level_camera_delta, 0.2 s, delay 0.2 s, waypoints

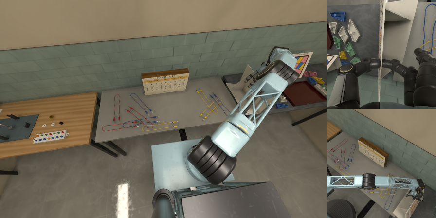R 867 770 783, 20 98 2, -97 20 -15, 0, tips 0 -13 157, 30 96 176, 0 8 159, -30 94 176. Base. Camera 1067, 0 85 53, 100 0 0

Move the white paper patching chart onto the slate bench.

R470520500501500499501t500508495i500500500m500486491r500501500 B500500500
